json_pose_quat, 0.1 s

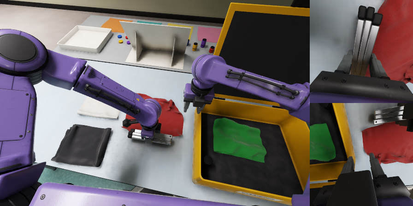R 444 -114 171, 0 0 -100, 3 100 0, 43. L 363 53 41, 0 0 -100, 100 -7 0, 44. Base. Head 6 54. Camera 123 7 643, 58 6 -81, 10 -100 0
{"right": {"position": [0.444, -0.114, 0.171], "rotation": [0.000, 0.017, 1.000, -0.001], "gripper": 0.043}, "left": {"position": [0.363, 0.053, 0.041], "rotation": [0.001, 0.733, 0.680, 0.000], "gripper": 0.044}, "base": [0.000, 0.000, 0.000], "head": [0.100, 0.950]}

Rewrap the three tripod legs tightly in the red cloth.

{"right": {"position": [0.444, -0.114, 0.172]}, "left": {"position": [0.411, 0.049, 0.041], "rotation": [0.002, 0.732, 0.682, 0.001], "gripper": 0.034}}
